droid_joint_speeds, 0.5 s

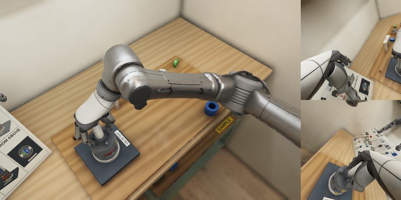R joints 65 21 -45 103 76 -80 -8, 573 115 951, 0 1 -100, 0 100 1, 27, tips 15 29 134, 26 72 135, 7 72 135, -12 46 60. L joints 60 71 -33 114 76 -81 33, 655 309 1092, 0 0 -100, -94 34 0, 104, tips 9 10 133, 25 -112 135, 6 -113 135, -11 -113 131. Torso joints 655. Base. Camera 257 125 1491, 52 -29 -80, -52 -86 -2

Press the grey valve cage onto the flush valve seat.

[0.02, 0.01, 0.01, 0.01, 0.01, -0.01, 0.01, 0.71, -0.006, -0.066, 0.022, 0.005, 0.036, 0.009, 0.001, 0.032, 0.011, 0.000, 0.000, 0.000, 0.00, 0.00, 0.00, 0.01, 0.00, 0.00, 0.01, 0.00, 0.000, 0.000, 0.000, 0.000, 0.000, 0.000, 0.000, 0.000, 0.000, 0.000, 0.000, 0.000, 0.001, 0.000, 0.000, 0.000]
